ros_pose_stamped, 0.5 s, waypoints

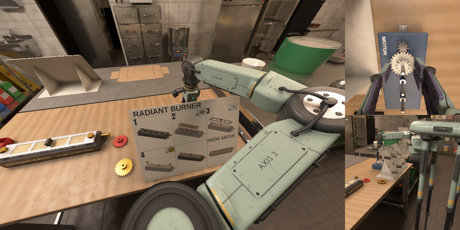R 694 -102 94, 0 0 -100, 98 18 0, 50. Base. Camera 237 -3 529, 70 -3 -71, -4 -100 0
pose: {position: {x: 0.6940, y: -0.1015, z: 0.0937}, orientation: {x: -0.642, y: -0.767, z: 0.000, w: 0.000}}
gripper: {position: 0.0502}
base: {forward: 0.0000, left: 0.0000, turn_left: 0.000}

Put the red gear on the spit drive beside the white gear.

pose: {position: {x: 0.6939, y: -0.1016, z: 0.1426}, orientation: {x: -0.642, y: -0.767, z: 0.001, w: 0.000}}
base: {forward: -0.0001, left: 0.0002, turn_left: 0.000}
